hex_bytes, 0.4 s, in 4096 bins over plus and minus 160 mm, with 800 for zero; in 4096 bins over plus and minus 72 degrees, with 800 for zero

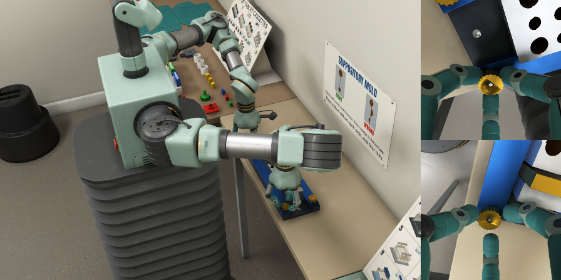R 121 1107 1097, 0 100 0, 100 0 4, 30, tips 0 -22 147, 20 11 146, -20 11 146. L 26 1118 1415, 0 100 0, 43 0 -90, 21, tips 0 19 146, 16 -9 146, -15 -9 146. Base. Camera 1164, -6 61 79, 100 10 0

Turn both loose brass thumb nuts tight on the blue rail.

80280083E80080157DDA980083D8017D17E58018287E68018017FC801800800800F5C8008008007FD7EF8037F2803801800800800
